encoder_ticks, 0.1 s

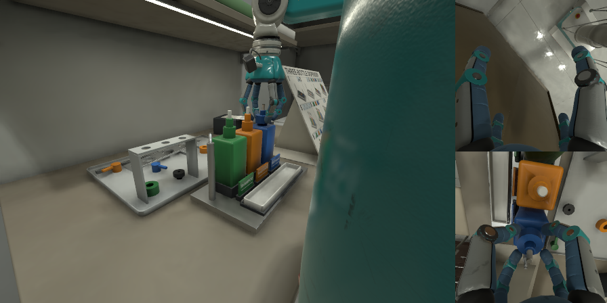R joints 115 122 -118 124 -81 84 -116, 277 -505 147, -1 1 -100, 72 -70 -1, 42, tips 0 -28 123, 28 0 124, 0 27 123, -28 0 123. L joints 84 96 -58 114 -66 103 -48, 359 397 278, 0 0 -100, 0 -100 0, 126, tips 0 73 123, 73 0 123, 0 -73 123, -73 0 123. Torso joints 477. Base. Head -60 20. Camera 123 -80 221, 47 -81 -35, -86 -51 0
3359,3437,701,3463,1125,2999,733,42,0,-28,123,28,0,124,0,27,123,-28,0,123,3008,3135,1388,3343,1294,3219,1499,126,0,73,123,73,0,123,0,-73,123,-73,0,123,477,0,0,2048,1371,2281

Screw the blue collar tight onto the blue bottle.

3356,3436,704,3465,1126,3000,706,43,0,-28,124,28,0,123,0,28,123,-28,0,123,3008,3135,1388,3343,1294,3220,1499,126,0,73,123,73,0,123,0,-73,123,-73,0,123,477,0,0,2048,1371,2281
